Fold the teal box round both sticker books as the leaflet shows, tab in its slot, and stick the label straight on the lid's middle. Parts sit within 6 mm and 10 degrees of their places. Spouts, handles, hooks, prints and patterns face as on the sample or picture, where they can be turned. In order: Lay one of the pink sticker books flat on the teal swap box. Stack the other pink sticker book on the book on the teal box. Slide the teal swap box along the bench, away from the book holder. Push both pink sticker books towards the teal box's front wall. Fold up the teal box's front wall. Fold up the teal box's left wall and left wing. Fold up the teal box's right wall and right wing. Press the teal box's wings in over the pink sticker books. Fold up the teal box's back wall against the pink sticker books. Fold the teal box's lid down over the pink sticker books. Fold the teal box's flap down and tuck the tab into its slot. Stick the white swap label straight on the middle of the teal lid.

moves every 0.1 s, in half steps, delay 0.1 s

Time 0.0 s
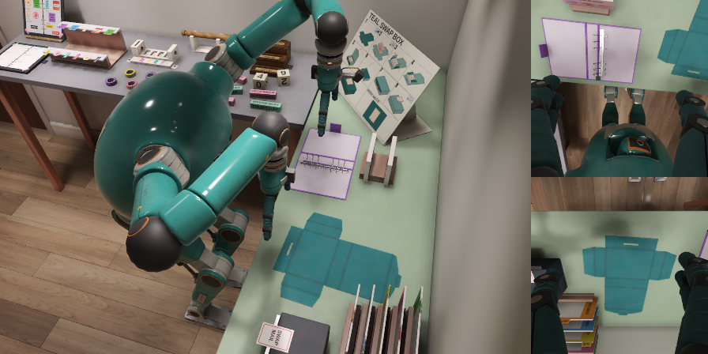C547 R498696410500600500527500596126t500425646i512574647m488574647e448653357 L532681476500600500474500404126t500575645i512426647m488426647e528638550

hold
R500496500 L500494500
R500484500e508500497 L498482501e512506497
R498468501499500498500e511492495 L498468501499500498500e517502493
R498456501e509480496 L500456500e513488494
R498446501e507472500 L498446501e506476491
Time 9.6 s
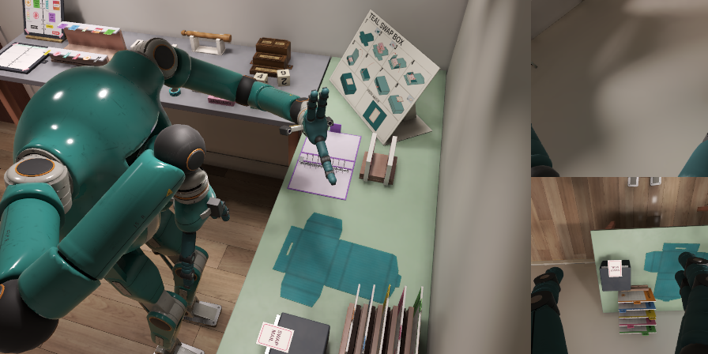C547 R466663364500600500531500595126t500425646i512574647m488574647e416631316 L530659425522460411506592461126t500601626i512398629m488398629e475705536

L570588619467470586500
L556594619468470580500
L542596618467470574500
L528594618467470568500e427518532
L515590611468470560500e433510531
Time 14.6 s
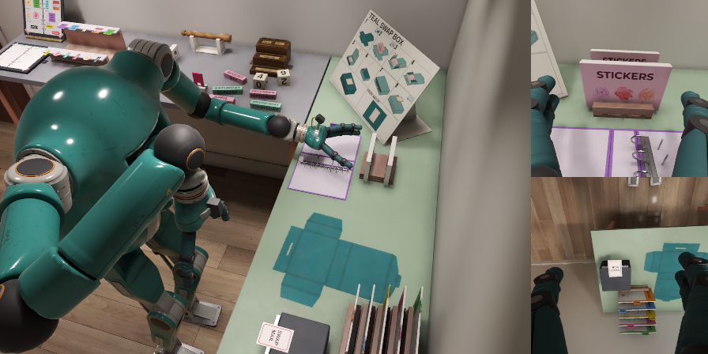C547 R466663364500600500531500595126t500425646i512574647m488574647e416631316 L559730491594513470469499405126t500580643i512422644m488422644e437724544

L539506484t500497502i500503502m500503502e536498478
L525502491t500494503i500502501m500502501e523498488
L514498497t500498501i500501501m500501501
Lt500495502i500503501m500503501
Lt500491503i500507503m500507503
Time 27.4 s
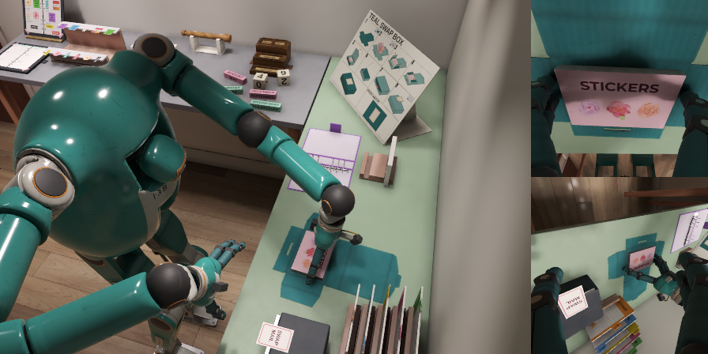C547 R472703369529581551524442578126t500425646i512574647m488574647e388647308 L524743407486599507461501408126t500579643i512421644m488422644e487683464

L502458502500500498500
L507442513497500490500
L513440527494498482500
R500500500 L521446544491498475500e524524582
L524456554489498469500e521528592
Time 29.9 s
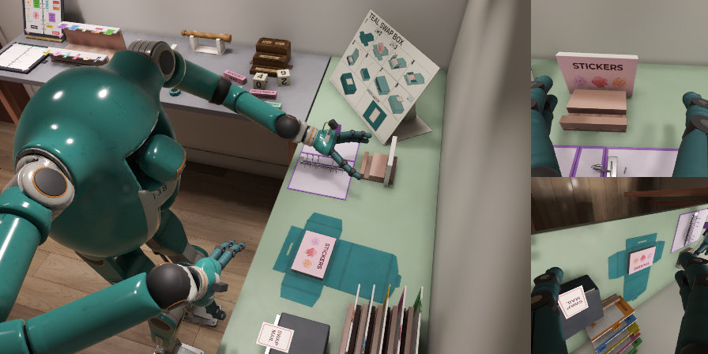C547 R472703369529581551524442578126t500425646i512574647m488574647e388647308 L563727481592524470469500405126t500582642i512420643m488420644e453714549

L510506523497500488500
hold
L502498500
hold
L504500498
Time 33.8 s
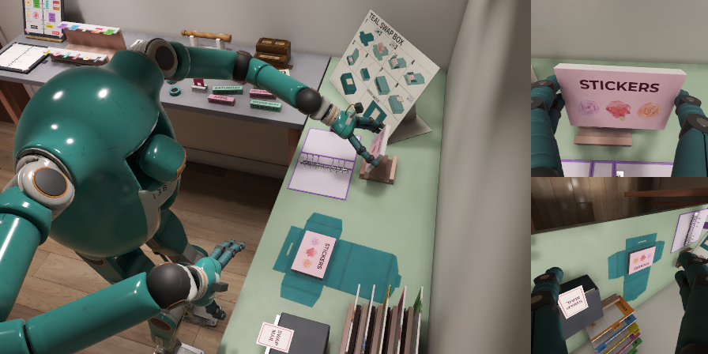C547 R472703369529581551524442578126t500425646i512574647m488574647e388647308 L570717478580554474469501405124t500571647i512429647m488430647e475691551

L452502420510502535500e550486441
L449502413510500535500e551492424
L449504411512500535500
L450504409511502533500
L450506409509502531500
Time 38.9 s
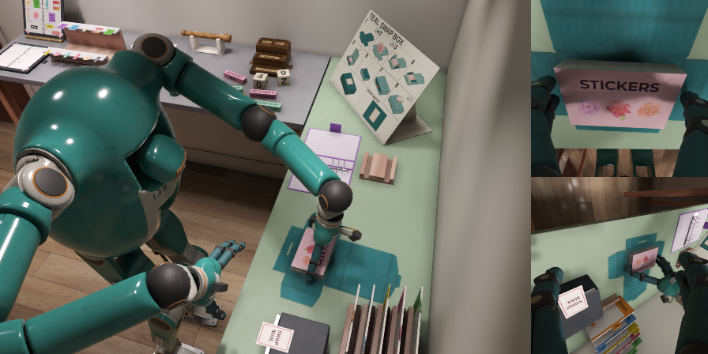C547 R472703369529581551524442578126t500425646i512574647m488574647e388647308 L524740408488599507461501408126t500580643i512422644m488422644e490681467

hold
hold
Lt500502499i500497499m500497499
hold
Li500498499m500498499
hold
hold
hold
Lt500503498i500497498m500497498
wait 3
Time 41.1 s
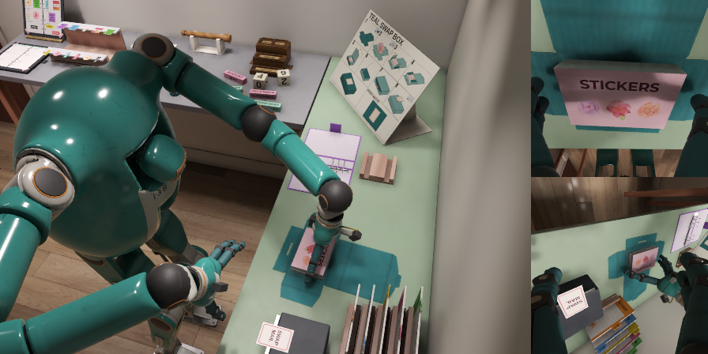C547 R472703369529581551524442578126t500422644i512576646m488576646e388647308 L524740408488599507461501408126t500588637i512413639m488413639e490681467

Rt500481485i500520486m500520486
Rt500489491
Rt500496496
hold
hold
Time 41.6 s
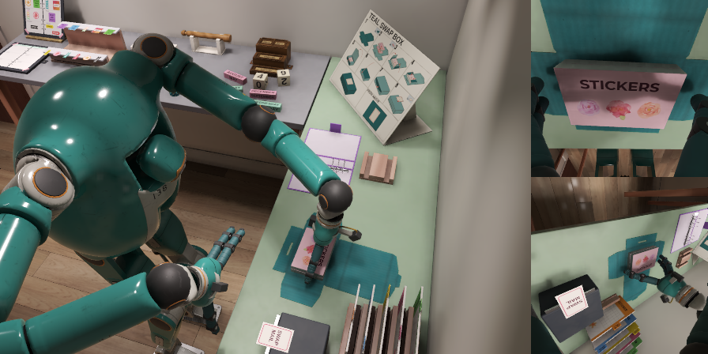C547 R472703369529581551524442578126t500398626i512602629m488602629e388647308 L524740408488599507461501408126t500588637i512413639m488413639e490681467

L496508502500498496500
L492516503497498494500
L488522505495498494500
L489520507495498492500
L491520507495498492500
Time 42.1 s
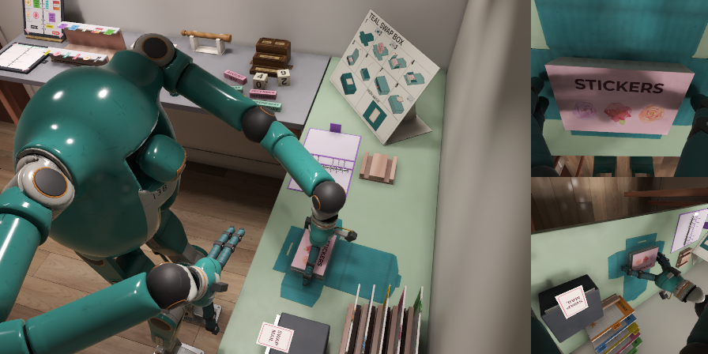C547 R472703369529581551524442578126t500398626i512602629m488602629e388647308 L522743408492600504462501407126t500588637i512413639m488413639e490685471

L490518505495498494500
hold
Li500501500
L498506502t500499500m500501500
hold
L498506502i500502501
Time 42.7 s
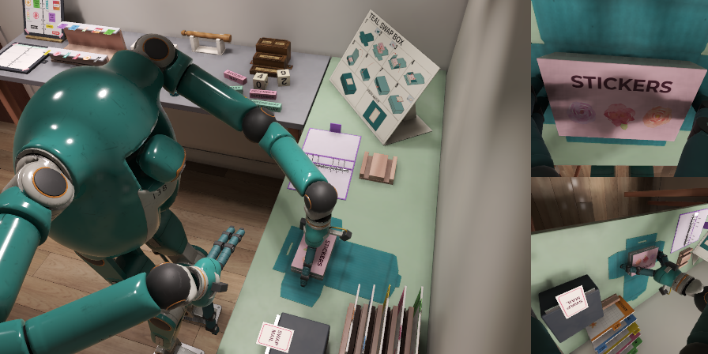C547 R472703369529581551524442578126t500398626i512602629m488602629e388647308 L521745409496600502463500407126t500589637i512412638m488412638e489690476

L498508502
L498510500t500497502i500503502m500504502
Lt500493504i500506503m500507503
L498510502t500489506i500510505m500510505
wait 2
L488512505i500508504
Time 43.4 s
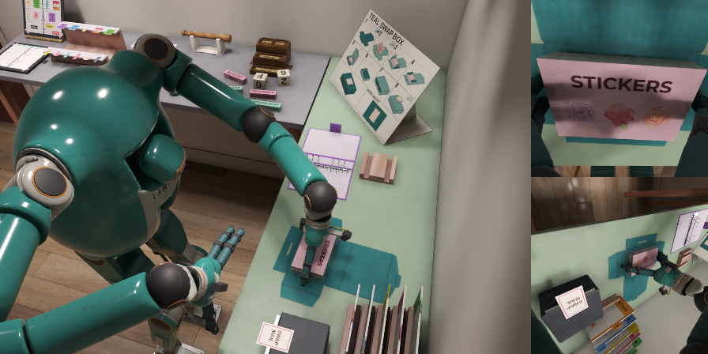C547 R472703369529581551524442578126t500398626i512602629m488602629e388647308 L521745409496600502463500407126t500587638i512413638m488415639e489690475

L477512510t500492504m500507503
L463512516i500506503m500505503e499522530
L452514521t500495502i500504502e498526536
L440514526500496504500t500497502i500503502m500503502
L432514527m500502501
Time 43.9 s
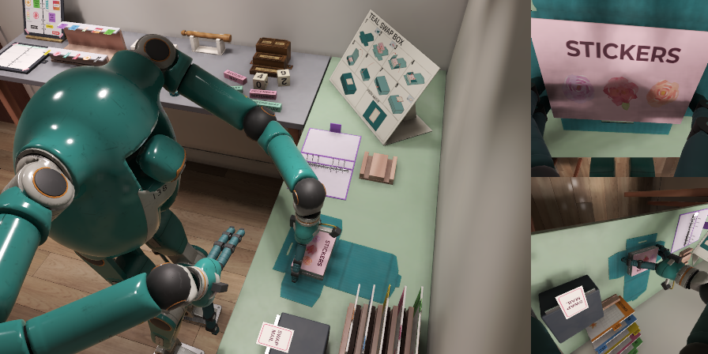C547 R472703369529581551524442578126t500398626i512602629m488602629e388647308 L514745412497600501463500407126t500584639i512416639m488416640e490693481

L431514529500496502500t500498501
L431512529500494502500t500498501i500503502m500501500
L431510529500494504500t500502499i500501500m500498499
L432510527500494504500i500499500
L442510524t500500501i500502501m500500501e485524526
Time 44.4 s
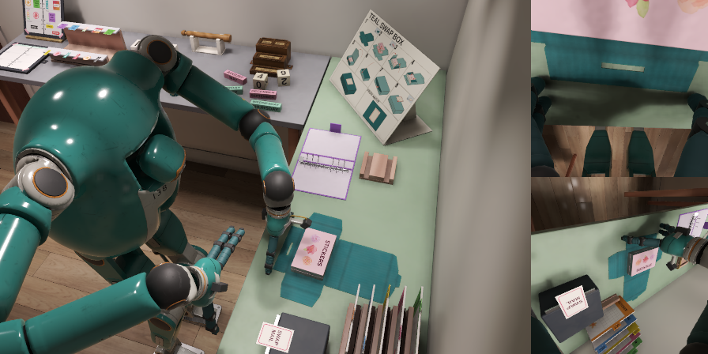C547 R472703369529581551524442578126t500398626i512602629m488602629e388647308 L496746419496600501467500406126t500586638i512413638m488414639e486702491

L454508519500496502500t500497502i500504502m500503502
L471508513
L488508505i500503502m500503501
Lt500498501i500502501m500502501
Lt500499500i500501501m500501500
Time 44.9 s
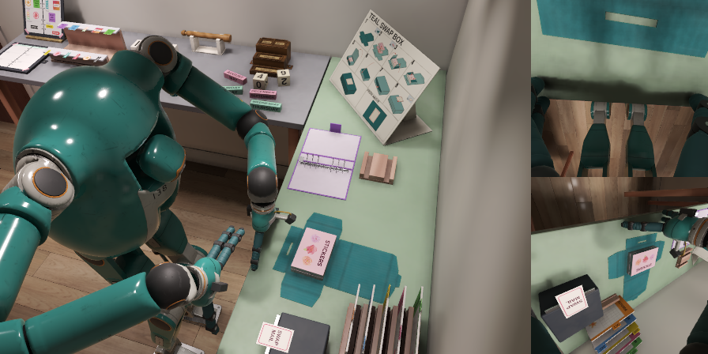C547 R472703369529581551524442578126t500398626i512602629m488602629e388647308 L488746422496600501469500405126t500587638i512413638m488414639e483706495

L498506500
L504496498t500499501
L514484495t500496502i500504502m500503502
L529482489t500493504i500506503m500505503
L541486484500502498500t500502499i500499500m500498500
L558492478497506494500
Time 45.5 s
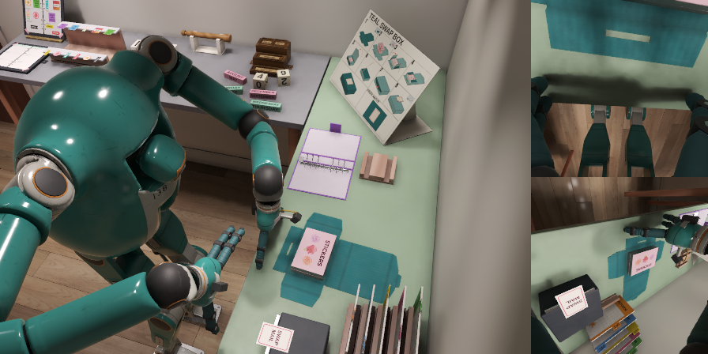C547 R472702369529581551524442578126t500398626i512602629m488602629e388647308 L493743421496600501469500405126t500583640i512417640m488417640e485704493

L545496483497506494500i500497498m500497498
hold
Li500499499
R500500500 L500500500
R500500500 L512498495500502498500
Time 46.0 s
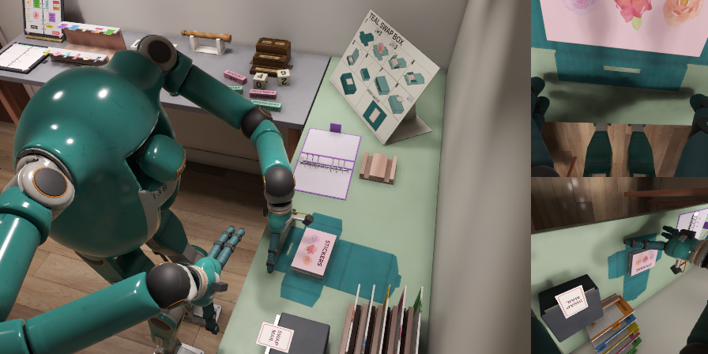C547 R472702369529581551524442578126t500398626i512602629m488602629e388647308 L499742418499600500466500406126t500588638i512414639m488413639e487701490

L529498489500504498500
L552498479499508494500
L575498470497510490500
L589498465497510488500
L593498462497510490500
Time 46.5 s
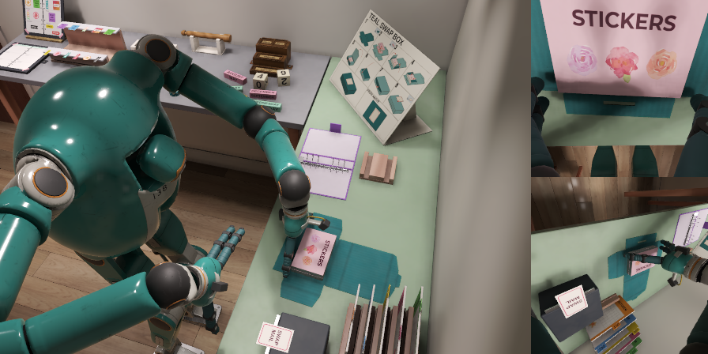C547 R472702369529581551524442578126t500398626i512602629m488602629e388647308 L513741412504600499461501408126t500588637i512413638m488413638e489696486

L587502465497508492500
L583506467
L568514473500502498500
L548518481
L527522489
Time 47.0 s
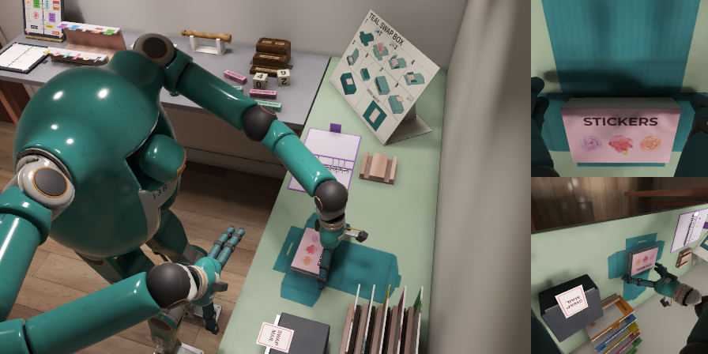C547 R472702369529581551524442578126t500398626i512602629m488602629e388647308 L534743404507600498456501410126t500588637i512413638m488413638e490684471

L512522495
L504516500
hold
L500508500
hold
Lm500501501
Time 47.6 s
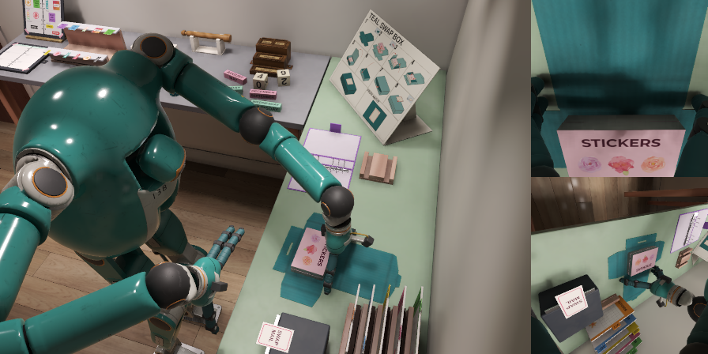C547 R472702369529581551524442578126t500398626i512602629m488602629e388647308 L537746403508600497456501410126t500589637i512413638m488412638e488682465

L494508503t500498501
L488508505
L483508508
L481508510m500503502
L477508510t500497502
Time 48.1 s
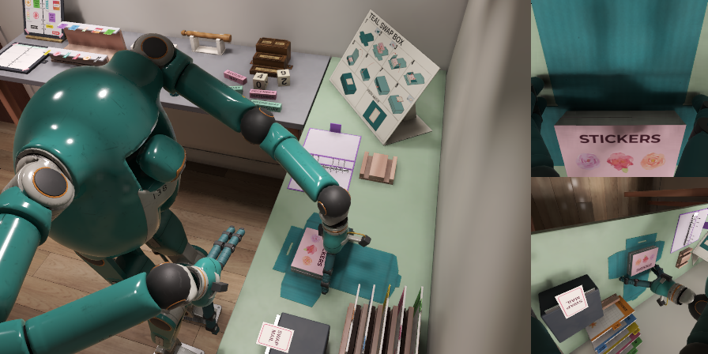C547 R472703369529581551524442578126t500398626i512602629m488602629e388647308 L535746403508600497456501410126t500589636i512413638m488411637e489684468

L473508511t500498501e505518528
L469508513t500495503i500503502m500505503e505518530
L469508513t500493504i500505503m500507504
L477508510
hold
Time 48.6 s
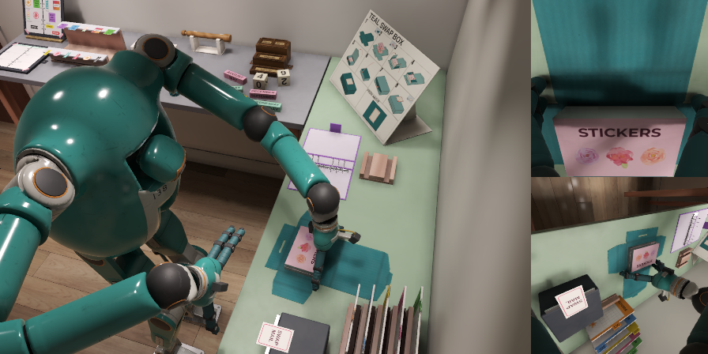C547 R472702369529581551524442578126t500398626i512602629m488602629e388647308 L529746406509600497456501410126t500588637i512415640m488412638e490688474

Lt500496502i500501500m500504502
Lt500497502i500500499
Lt500499501i500499499m500502501
L483508508502498500500t500498501i500499500
L467508511m500503501
L457508514502496502500
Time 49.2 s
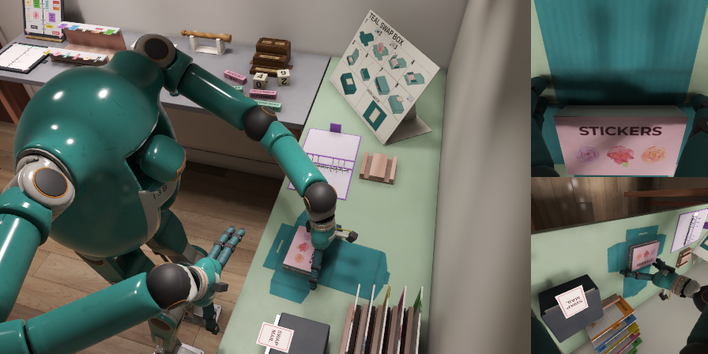C547 R472703369529581551524442578126t500398626i512602629m488602629e388647308 L527746406509600497457501410126t500588637i512415639m488413638e490689476

L451508517502496502500
L450508519t500496503i500502501m500504503
L448508519502496502500t500494504i500504502m500506504
L448508519m500505503
L447508517502496502500t500496502i500501500m500504502e492520525
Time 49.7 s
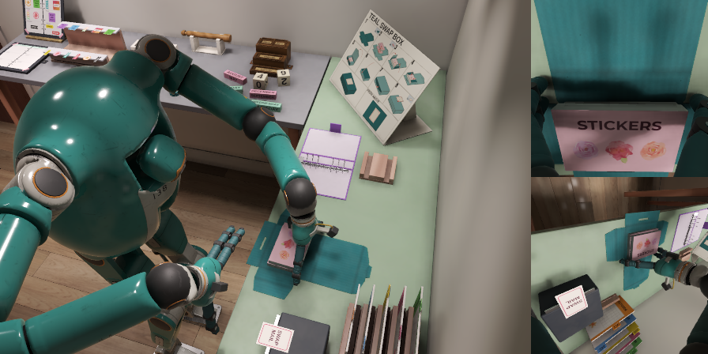C547 R472702369529581551524442578126t500398626i512602629m488602629e388647308 L516745410509600497460501408126t500587638i512417640m488413639e489695483

L447510517502496502500t500498501i500499499m500502501
L450510519502496502500t500499500i500498499
L452508519502496502500t500499500i500498499m500501500
L457508516t500500501
L469508511t500500501
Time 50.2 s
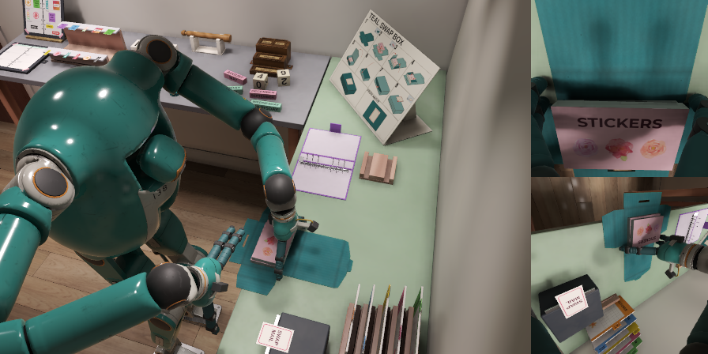C547 R472703369529581551524442578126t500398626i512602629m488602629e388647308 L505746414509600497462501407126t500587638i512415640m488413639e487700489

L482508506t500497502i500501501m500502502
Lt500498501i500500501m500502501
Li500499500m500501501
Rt500501501i500499501m500499501 Lt500499500
R497502514500500498500t500502502 L496504502
R496506537501498494500t500501500i500499500m500499500 L500496500t500500499
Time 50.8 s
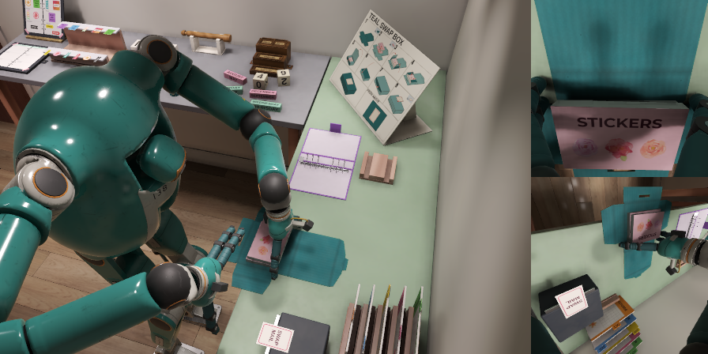C547 R472702369529581551524442578126t500398626i512602629m488602629e388647308 L503746415509600497463501407126t500587638i512414640m488413639e486702490

R493514565503496488500t500502501i500499500m500499500 L508492495m500501500
R491522585502494482500t500507505i500495504m500495504 L515488490500502500500i500499499
R492526595502494480500t500505505i500495503m500495503 L517490488t500501500m500499499
R493528591502494480500t500503503i500496503m500496503 L515494490
R495522565503496486500i500499500m500499500 L510498495m500499500
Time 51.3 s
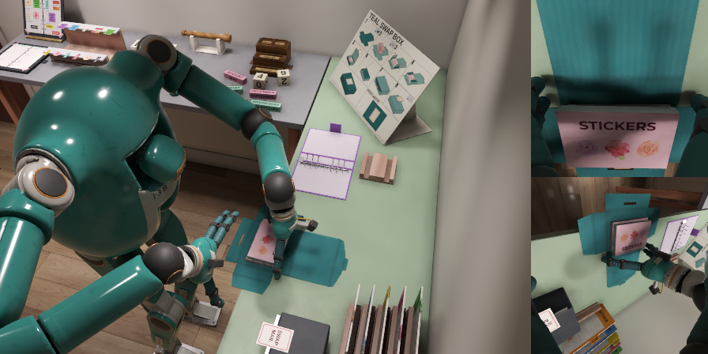C547 R471707387537576553514439578126t500404631i512597632m488597632e393654308 L505743413508600498462501408126t500587637i512414639m488414639e487700488

R499510528t500503503i500496502m500496502 L504500498
hold
Rt500506504i500496502m500496502
R500502502500500500500t500501501i500499501m500499501 L500500500
R500512524501498492500 L504500498
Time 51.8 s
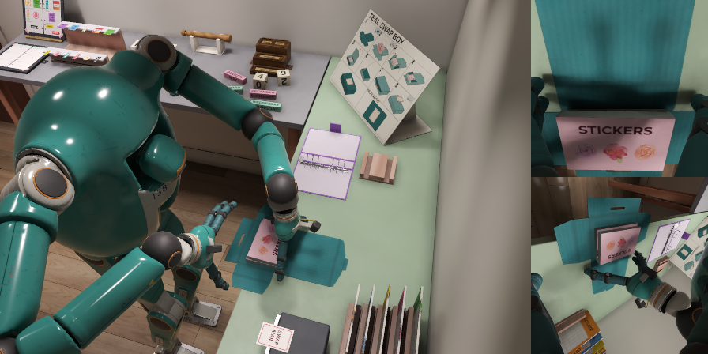C547 R470709395541573555509437577126t500408634i512592635m488592635e396659308 L506743412508600498462501408126t500588637i512413639m488413639e487699487

R501526550502494484500t500501501i500497502m500497502 L505502493
R503532554502494480500t500504502i500496502m500496502 L505502491
R507530546502496480500t500504502i500500499m500500499 L501500488
R509530533502496478500t500501501i500499501m500499501 L496500482
R515530527502496478500t500505503i500495503m500495503 L494502479
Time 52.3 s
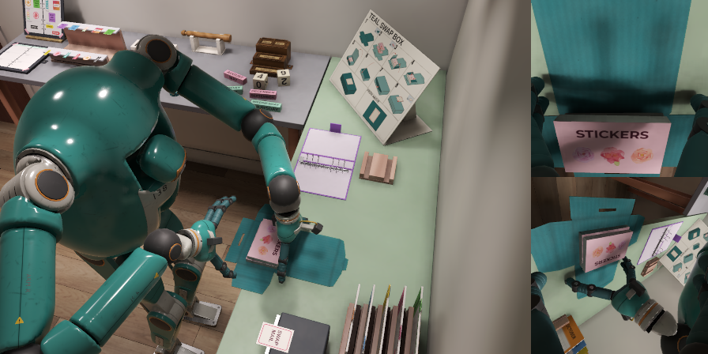C547 R472715405548566557498436577126t500411636i512589637m488589637e400673311 L507743410508600498462501408126t500588637i512413639m488413639e487698485

R518532520500496478500t500500501i500499501m500499501 L491500473
R518534518500496478500t500503502i500496503m500496503 L491500469
R518538514500496480500t500503503i500497503m500497503 L488500461
R519542512500496482500t500505503i500496503m500496503 L486502457
R515540509t500501501 L484502459
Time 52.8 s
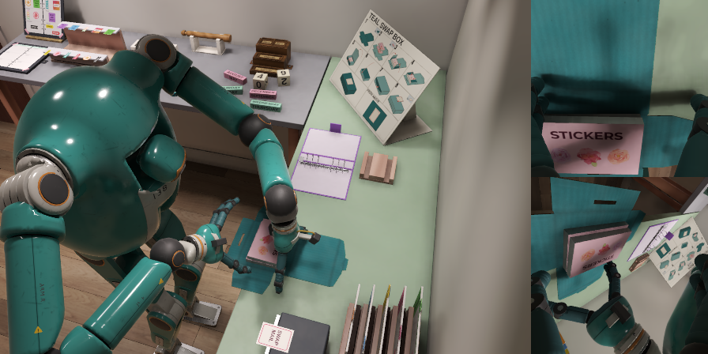C547 R477724411558555560482437576126t500414639i512586639m488586639e399688316 L505743403508600498462501408126t500588637i512413639m488413639e486697477

R507534505t500506503i500494503m500494503 L485502467
R502528504t500501501i500497502m500497502 L484502478
R502522502500500500500t500504502i500496502m500496502 L482502486
R502512500t500499499i500500501m500500501 L483502494
Ri500501500 L484502502
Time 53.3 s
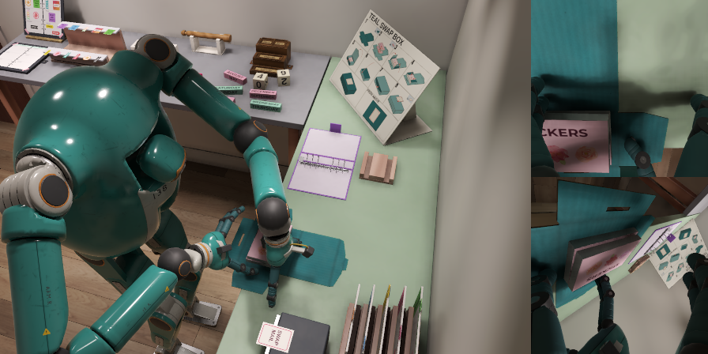C547 R479731412560552560478439576126t500419642i512581643m488581643e398694319 L501743395509600498462501408126t500588637i512413639m488413639e483696470

Rt500497499i500501500m500501500 L486502505
Rt500496499 L486500505
R500508500504500502500 L484500506
Rt500496498 L484500506
Rt500495497
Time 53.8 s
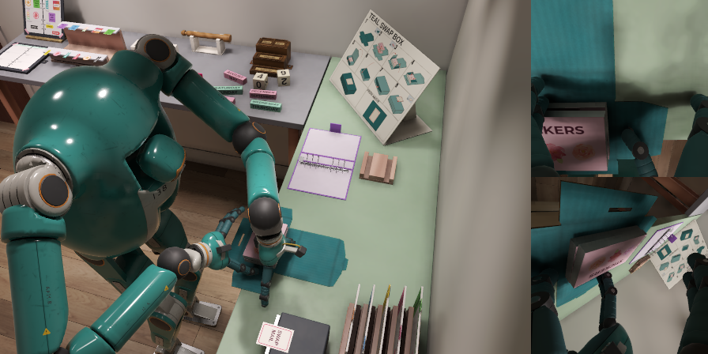C547 R479732412561552559478440576126t500420643i512581643m488581643e397695319 L496744396509600498461501408126t500588637i512413639m488413639e482698471

L498500500
Rt500495497
Rt500494497
R502506498 L502500500e506494501
R502496496505500508500t500494497 L510496501
R503482494508500515500 L519494504m500501500
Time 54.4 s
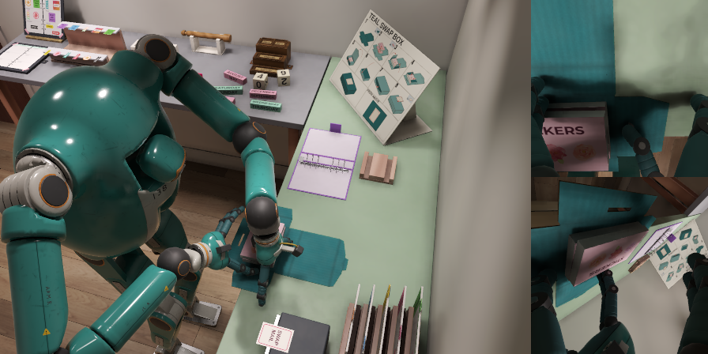C547 R479732412561552560478439576126t500419642i512581643m488581643e397695319 L495744396508600498461501408126t500588637i512413639m488413639e482698471

R503474492508500517500t500495497 L526490519
R501474492506500518500t500501500 L528488541
R501476492506500523500t500503502 L530488561503498506500m500499500
R501476492507502529500t500503502 L529490567503494512500
R503480490505502530500 L524494556504492516500
